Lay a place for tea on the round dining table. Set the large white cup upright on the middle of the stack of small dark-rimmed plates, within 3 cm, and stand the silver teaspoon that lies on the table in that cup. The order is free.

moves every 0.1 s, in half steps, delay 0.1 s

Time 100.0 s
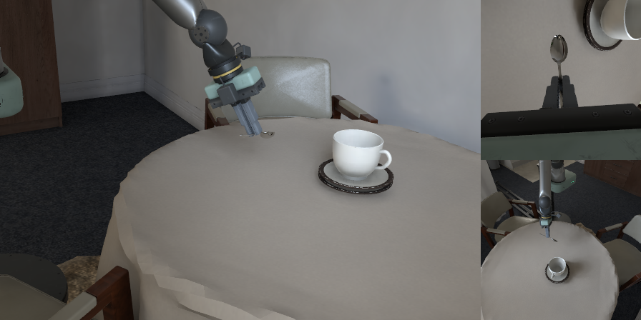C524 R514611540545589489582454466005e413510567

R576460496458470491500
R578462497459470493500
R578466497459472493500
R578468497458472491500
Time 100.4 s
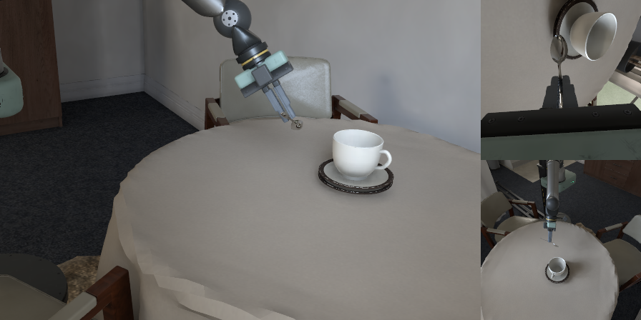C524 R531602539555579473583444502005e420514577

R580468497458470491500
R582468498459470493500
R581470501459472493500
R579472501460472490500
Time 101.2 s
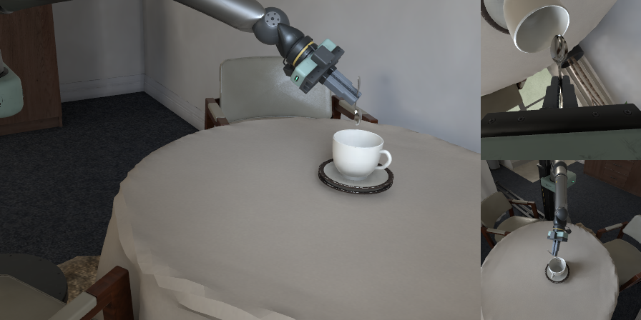C524 R563592540576552462562456565005e432539583

R506508500
R501502498498498501500
hold
hold
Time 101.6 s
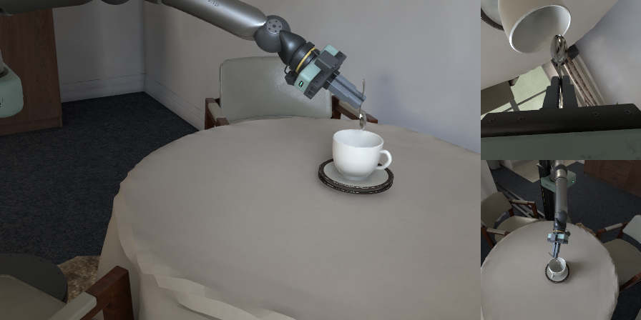C524 R564593539578549462559459569005e433543583

R501516502
R503532503
R504552507501502498500
R505564509
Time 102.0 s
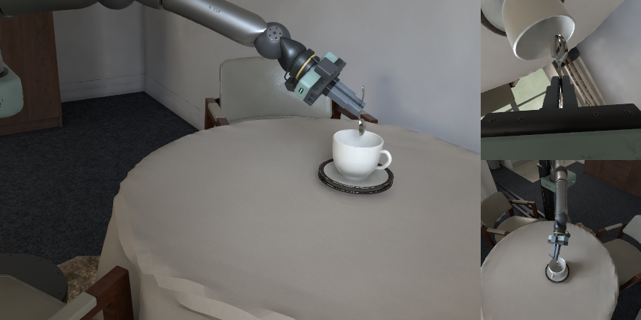C524 R565598540578549462559458569005e434546584

R505568509
R506558507
R504536505
R501520502
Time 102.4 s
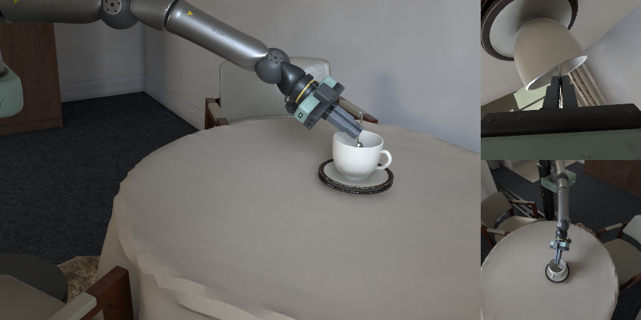C524 R566612542578549462560458568005e435557585

hold
R500502500
R500500500
hold
R500500500500500500512
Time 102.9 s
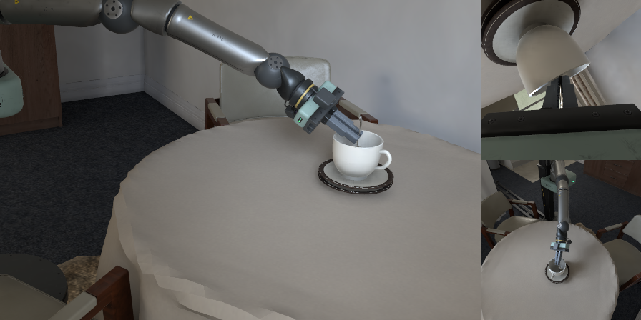C524 R566613542578549462560458568005e436559586

hold
hold
hold
hold
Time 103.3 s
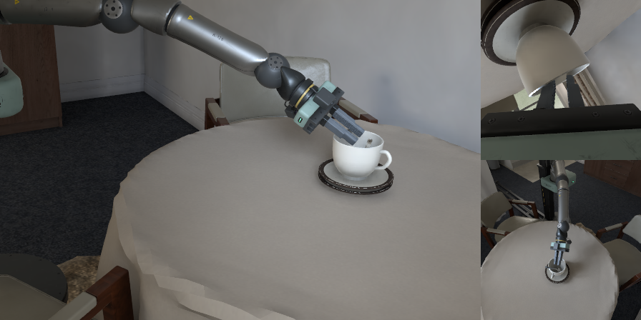C524 R566613542579549462559458568017e436559586

R493494504
R484486509
R473472516
R462462519
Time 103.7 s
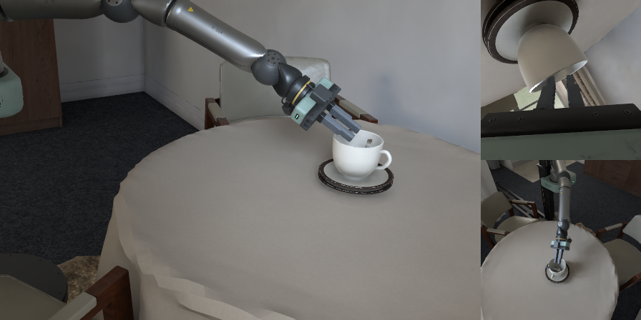C524 R563611543579549462559458568017e436554589

R456448520
R454442521
R459444517
R467448517
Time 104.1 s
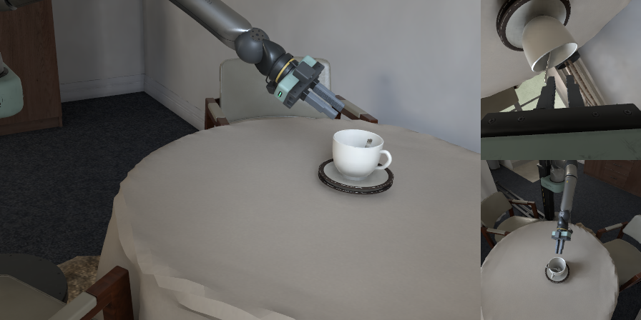C524 R554599548579549462559457568017e433535602

R478464510
R486476508
hold
R498496501
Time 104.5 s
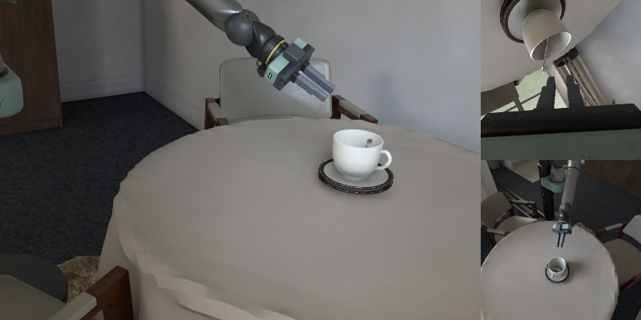C524 R549592550579549462559458568017e429525607

hold
R500500500
hold
hold
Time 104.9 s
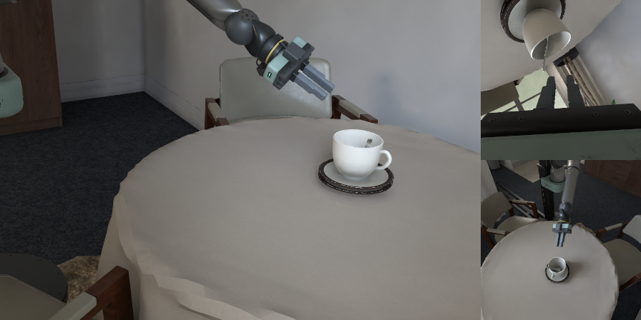C524 R549592550578549462559458568017e429524607

hold
hold
hold
hold
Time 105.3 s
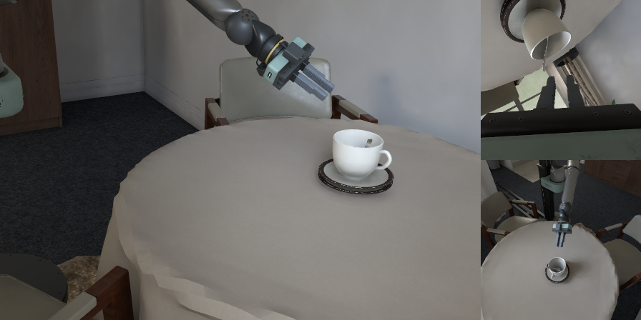C524 R549592550579549462559458568017e429524607

done
